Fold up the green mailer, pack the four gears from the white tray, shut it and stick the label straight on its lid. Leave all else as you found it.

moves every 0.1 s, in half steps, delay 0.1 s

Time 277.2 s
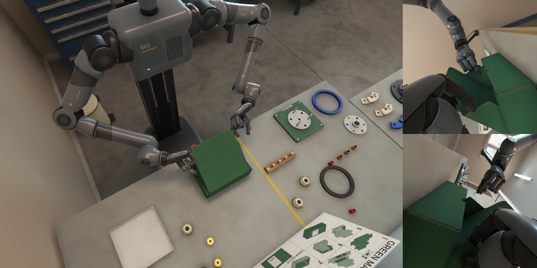C562 R501730328573519434569480570000t516538622i524552623m506545563r486543556e371693371 L555724372525528407593520531020t517479623i526429625m506456575r487460566e570665497

L541484461535496512500
Rt505509497i499489494 L532484449535494514500
L519484443535494514500
L509484439537494514500
L502486439537494514500
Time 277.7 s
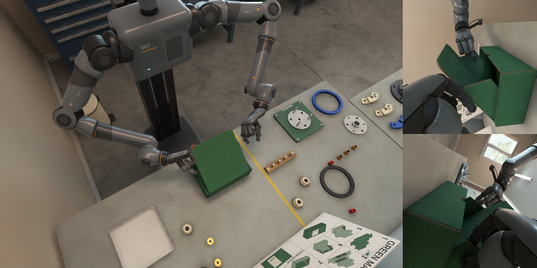C562 R501730328573519434569480570000t516538622i524552623m506545563r486543556e371693371 L563721360523558422589520541020t517479623i526429625m506456575r487460566e576655486

L495486438535494514500
L489488442535496514500e510430398
L483492451535496514500e498422396
L480494458535494514500e486418392
L474496465537494514500e474418394
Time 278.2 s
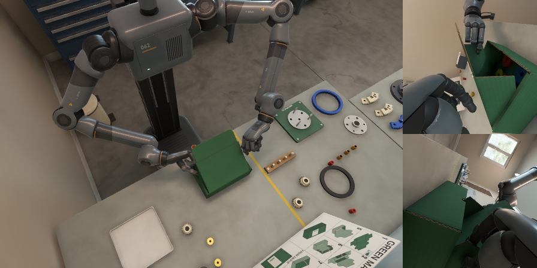C562 R501730328573519434569480570000t516538622i524552622m506545563r486543556e371693371 L560719345517583446584516551020t517479623i526429625m506456575r487460566e580638460

L469496469537494514500e462422395
L466500472537494512500
L467500474537494512500
L468504478537494514500e448468415
L468508484530494512500e464494441
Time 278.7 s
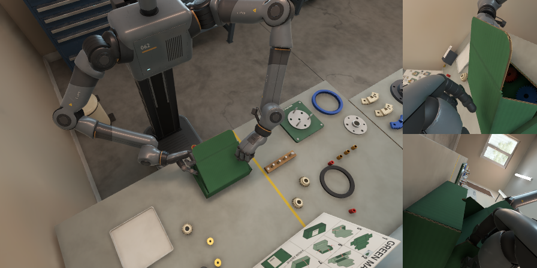C562 R501730328573520434569480570000t517538622i524552623m506545563r486543556e371693371 L550720339508597477580508559020t517479623i526429625m506456575r487460566e569619432

L471514492520496507500e483510468
L477518500e499520487
L481522505e509522501
Rt503504499i500494497 L485518506e510520505
Rt499500500i500499500 Li500498501e506510504
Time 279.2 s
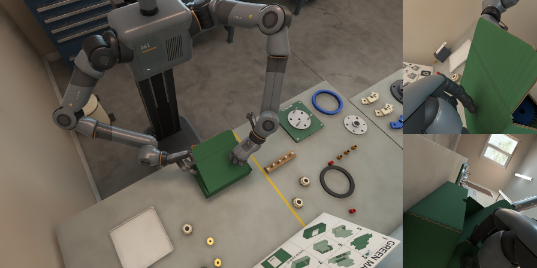C562 R501731328573520434569480570000t517538622i524552623m506545563r486543556e371693371 L544723338504599489578504562019t517479623i526431624m506456575r487460566e565621424

Rt499499500i500501500
Rt499499500i500502500 L498508505502500499500i500495502
Rt499498500i500502500
Ri500503500 Li500494501
Rt500490500i501511501m500499504r500498503 Li500493501
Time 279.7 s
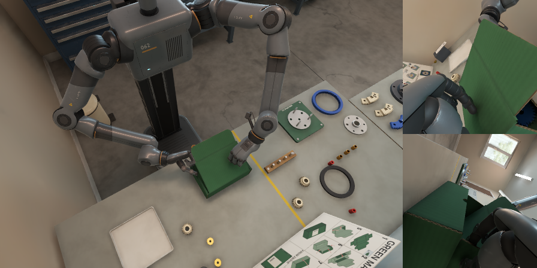C562 R501731328573520434569480570000t516535622i524555623m506545563r486543556e371693371 L543724338504599489578504562018t517479623i525432625m506456575r487460566e566621425

Rt500489501i501512502m500500506r500498508 Li501493501
Ri501511502m500501507r500498507 Li501492501
Rm500500506r500498508
Ri500503500m500499505r500500509
Rm500499505r500500507
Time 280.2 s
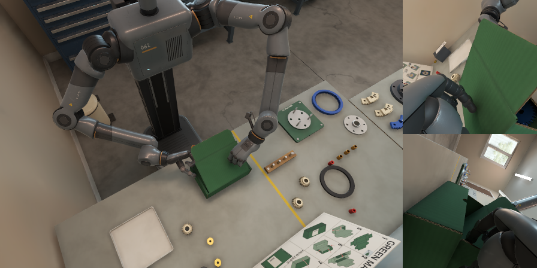C562 R501731328573520434569480570015t516524623i525568625m506544570r487539565e371693370 L543724338504599489578504562020t517479623i526429625m506456575r487460566e566622425

Ri500501500m500500505r500502506 Li500494501
Rt501499500r500501503
R497496508m500501504
R485492523m500501504r500500499
R474488533500502500500t500499500i500501500m500500501
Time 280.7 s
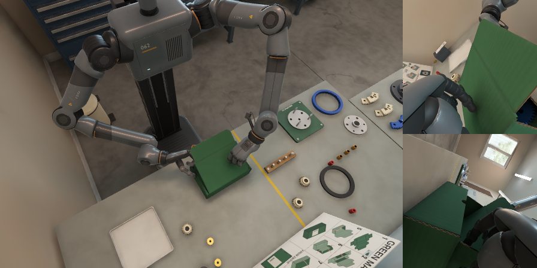C562 R500730329573520434569480570017t517523623i526569625m506544576r487540572e370693371 L543724338504599489578504562021t517479623i526427625m506456575r487460566e566622424

R469488536500504500500m500500499r500500497
R461488526t500499500i500501500m500500498r500500496 Li500499500
R453488512 L500502500i500501500
R442488494t500499500i500501500e457450499
R431490477e457436489 Li500502500
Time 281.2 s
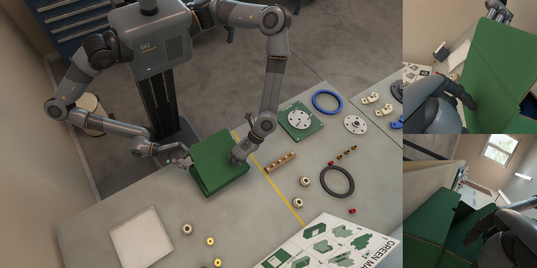C562 R490727336571520433570481569018t517522623i526570625m506544575r487541567e361690379 L543724338504599489578504562022t517479623i526424626m506456575r487460566e566622424

R441490474508504503500t500498500i500502500e466442490 L499508503i500503500
R469492482521508509500 L495520508i500503500e512520508
R492492490529510515500t500497500i500502500 L493530516i500503500e514528508
R499492492532510516500t500498500 L495534515i500503499e511528506
R499492492532512516500t500498500i500502500 L496536512
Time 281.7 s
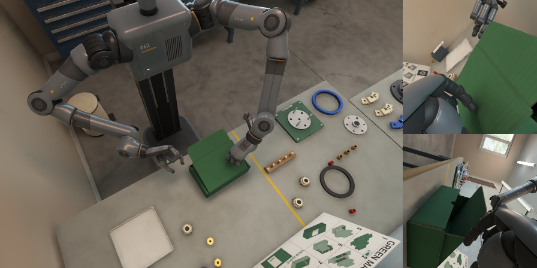C562 R479725331566536434575476561022t517520623i526573625m506544575r487541567e354678378 L542728340504599489578504562021t517479623i526426626m506456575r487460566e567625425

R498492490532512516500 L495536510
R498492490534510515500t500498500i500502500 L496528506i500503500
R498490490534510515500 L497516503i500502500
R498492490532512518500t500498500i500502500 Lt502494499i500505499m500500499r500500499
R500494489532512518500 Lt502489498i499509498m500500497r500500497
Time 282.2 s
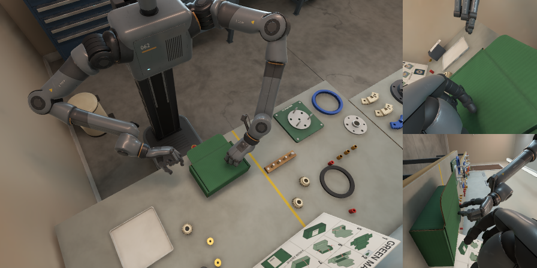C562 R478724329553563443584471545025t517518623i526575625m506544575r487541567e354679378 L541733341504599489578504562020t516479623i526429625m506456575r487460566e569629426

R499492487532510516500t500498500i500502500
R499492485532510516500 Lt502492499i500504499m500500497r500500497
R499494485534510515500t500497500i500502500 Lt501504502i501492502m500500503r500500503
R497494486534512515500 Lt501506502m500500503
R497494486532510516500t500498500i500502500 Lt502507502
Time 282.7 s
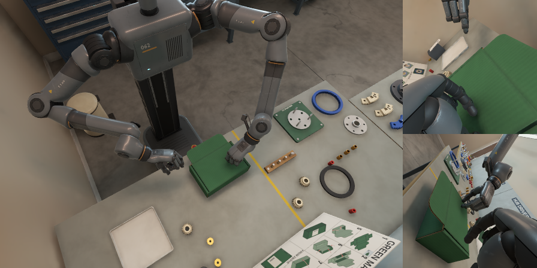C562 R478723327537585462592472528029t517515623i526578625m506544575r487541567e357677372 L541733341504599489578503562013t516475623i525434624m506456573r487460565e568629426

R499494487532510516500 Li501494501
R501494487532510516500t500498500i500502500 L501510502t502505501
R499496487532510518500 Lt502505500i500495500
R499496487532510518500t500498500i500502500
R499496487534510515500t500498500
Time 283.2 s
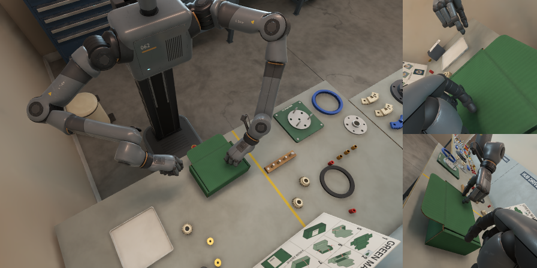C562 R476722325521597487597481512033t517512623i527580625m506544575r487541567e362673363 L541733341504599489578503562019t516478623i526428625m506456575r487460567e568629426

R500496489526508511500 Lt502506501i500498501
hold
R502500499503502501500
Lt502505501
hold
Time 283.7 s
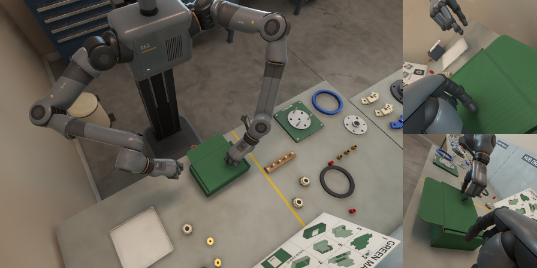C562 R476721324514599501599486504035t517511623i527581625m506544575r487541567e366673359 L541733341504599489578504562021t517479624i526428625m506456575r487460567e568629426

Ri500502500
Rt500494501i501508501m500501511r500499505
Rt500486501i501513501m500510531r500501525
Rt500480499i502519499m500538546r499528549
Rt501483498i502517498m500559536r496555548
Rm500552517r495563526
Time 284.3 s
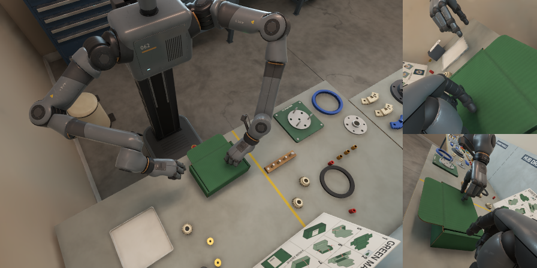C562 R476721324514599500599486504071t516494624i528599625m506565617r487552607e366673359 L541733341504599489578504562020t517479624i526428625m506456575r487460567e568629426

Rm500527502r497536506 Lt502504500
Rm500510499r498517498
Rr499507499
R508502505501506504500t500501500i500499500m500500499r500503499
R525502516502518506500t500508502i500496501m500497500
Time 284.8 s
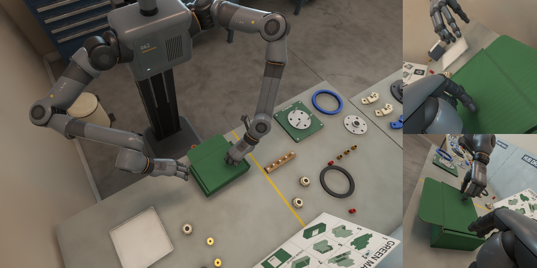C562 R476721324514599500599486504096t517488622i529604624m506606625r482605622e366673359 L541733341504599489578504562022t517480623i526428625m506456575r487460567e568629426

R540502525503528507500t500504501i500498500m500496500r500496499 Lt501502501i500499500
R543504528503530507500
R543504528502530506500t500502500i500501499m500496500r500496500
R544502530502530506500t500508501m500499500 Lt501502501
R543504528505530507500t499503500i500504498m500498500r500497500
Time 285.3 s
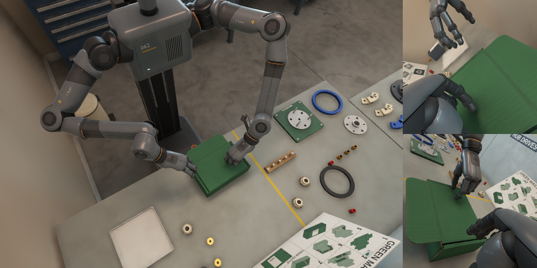C562 R486722331508600501597492479088t517494623i528596626m506601624r483601621e371680358 L541733341504599489578503562021t517480624i526428625m506456575r487460567e568629426

R543504528505530507500t499502500i500503498m500496500r500496500
R545504528502530506500t500502500i500503498m500495500r500495500 Lt501501500
R543504528502530506500i500502498m500495500r500496500
R542506527503530507500t500503500i500498498m500495500r500496500 Li500501500
R542508525503530507500t500510501i500501500m500497500r500499500
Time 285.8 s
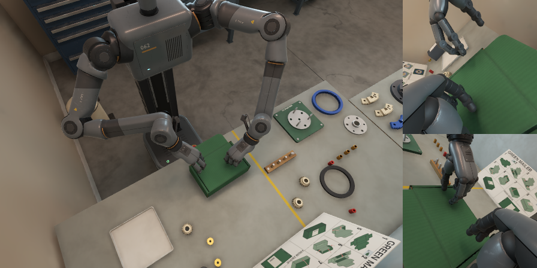C562 R497723338503600503588499452080t517499624i528595626m506596624r483595621e384691359 L541733341504599489578503562021t517479624i526427625m506456575r487460567e568629426

R542512525503532507500t500501500i500504499r500499500
R540514525504534509500i500499499 Lt500501500
R538516522504534509500i500499499
R535518519503534507500t500499500i500497499
R530520516502528506500t500515500i500499501m500495500 Lt501500500i500501500
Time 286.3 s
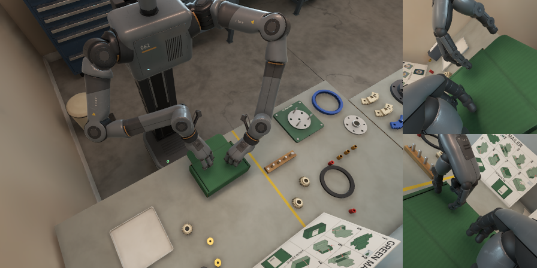C562 R507726345496600507569507428076t517501624i528595625m506593624r483593621e402699360 L541733341504599489578504562021t517480624i526428625m506456575r487460567e568629426

R522522513t500500499i500501499m500499500
R516524509500504500500t500501500i500500499m500499500 Lt500500501i500502500
R511524506t500492500i500498499m500502500
R508518503t500495500 Lt500499500
R503510503i500499500
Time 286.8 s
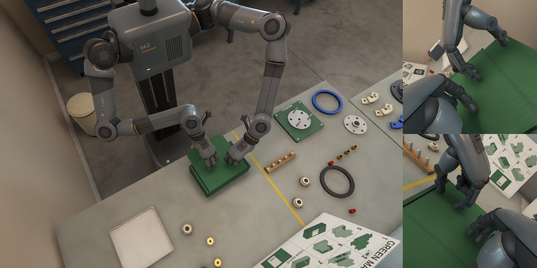C562 R511732348496600508561509421073t517503624i528593625m506592624r483593621e410702362 L541733341504599489578503562020t517479624i526429625m506456575r487460567e568629426

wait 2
R501502497
R501504497
R501510497 Lt501499500
R501512497
Rm500502501
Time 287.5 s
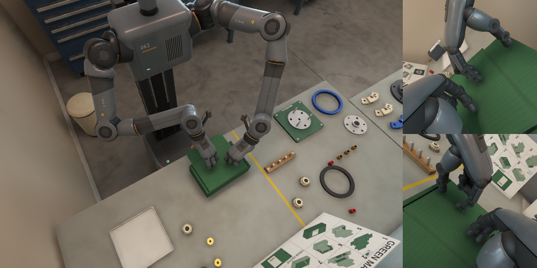C562 R512733348496600508561508421075t517501624i528593625m506592624r483593621e410703363 L541733341504599489578504562020t516479624i526429625m506456575r487460567e568629426

hold
R500510500503500503500 Li500499500
Rm500503501
hold
R499512498499500496500 L501504487501498502500
R498514501489500487500 L503492464501494502500
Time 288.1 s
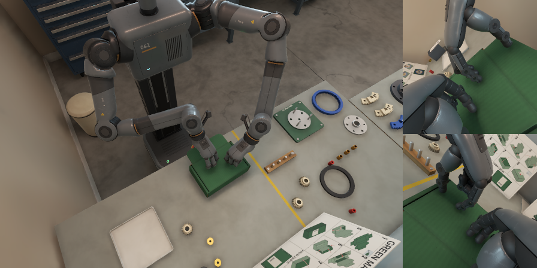C562 R512733348497600507561507421075t517501624i528593625m506592624r483593621e410703363 L541733341504599489578504562020t517479624i526429625m506456575r487460567e568629426

R496514501482500481500t500501500i500499500m500502501r500499500 L505484440500492500500
R496516501481498479500 L506482427
R496516500481498477500t500503500m500499500r500498500 L505490425
R498518501478498476500t500511501i500495501m500496500 L502502428t499500500e470540456
R499520498476498477500t501524500i499489500m500492499r500497500 L497514437e474548465
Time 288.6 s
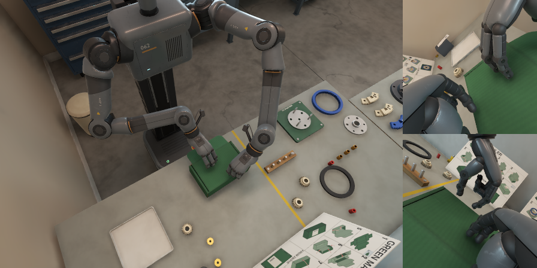C562 R512735348515598489560482422076t517499623i528592625m506592625r483592621e401705367 L542730325504599490576504565020t517479624i526428625m506456575r487460567e562631416

R501522497478496476500t502538497i499481500m500488499 L494524451e476548471
R501520497482496481500t503534495i499483499m500490499 L487532466e483546479
Rt501515497i500492499m500495500 L481534484e489538489
R499514498499498498500t500494501i500500499m500501500 L479540502499500498500t501498500e499528498
Rt499483503i501505500m500504500 L480548510t502494500
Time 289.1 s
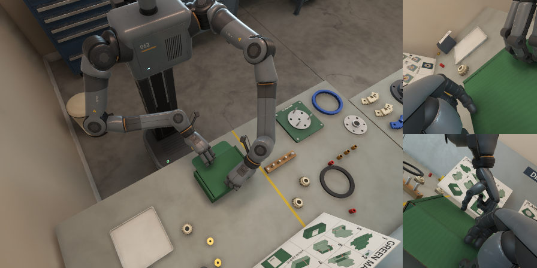C562 R512736348529592475558462428027t518535620i526576625m506581624r484590621e394706371 L539733316505599489575504566025t515485624i526431624m506456575r487460567e556642409

R502508493507502506500t499482503i501507500 L482550513t503492500
R500496496517504517500t499480503i501508501m500505501r500501500 Lt505489500i500495502
R497488499524504523500t499487501i500502500m500498501r501494500e529490476 L487550511t508487500i501494502
R498484501525502527500t500485500i500505499m500502500r500498500 Lt509485499i500493502
R497486503521502522500t500491500i500502500m500499500r500497500 Lt510483499i501491502
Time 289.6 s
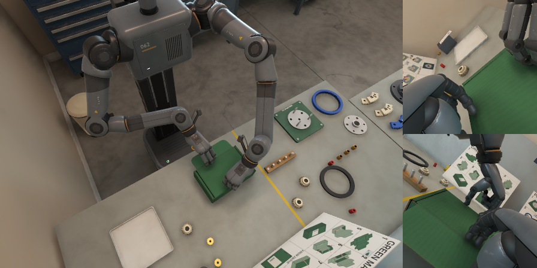C562 R511735350518597486560478423054t517514624i527584625m506585625r484587621e397705369 L538733316506599488574504567026t511487624i525433624m506456575r487460567e557641410

R496490506513502512500t500489500i501507500m500506500r500505500 Lt511481498i501490502
R493498505503502503500t500496500i500503500m500503500r500503500 Lt512481498
R493502505497502497500t500493500i501507500m500507500r499507500 Lt512480497i501489502
R493508505491502493500t500496500i500504500 Lt512481497
R494512502489500489500t500491500i501509500m500509500r499509500 Lt511481497i501489502
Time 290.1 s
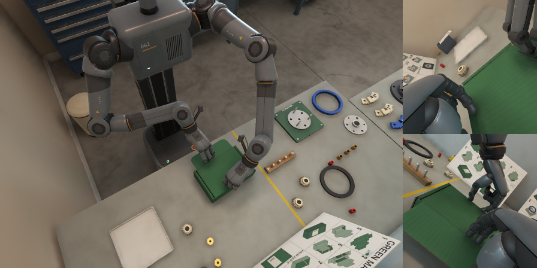C562 R509733353512599491560486421074t517501624i528592625m506592625r483592621e400705368 L538733316506599488575504567021t515481623i525432624m506456575r487460567e557641410

R496514500486500486500t500496500i500504500m500504500r500504500 Lt510484498i501488503
R496518495479500480500t500493499i501507500m500508500r499507500 Lt508487498
R501518491476500477500m500505500 Lt507490499i501487503
R506518487475498475500i500503500r500504500 L487552511t503496500i501485503
R510508481482496481500t500497499i500502499m500503499r500504500 L490550512t502500501i502482503
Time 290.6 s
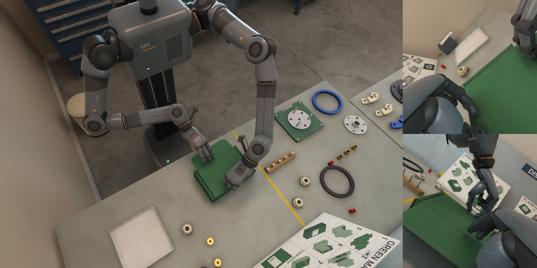C562 R508736353528592474555462426093t517492623i529602625m506602625r483601621e392706373 L538733316504599487574506567006t523467622i525434624m506456575r487460567e557642410

R511496479m500503500 Lt501503501i502481502
R514482475502500499500t500497499i500503499m500504500r500503500e512494482 Lt499506501i502480502
R515480473505502502500r500502500e518494480 Lt498509502i502479502
R515482471504502505500m500501500r500501500 Lt497511502i502478502
R515482473503502503500 Lt496513502i502477501
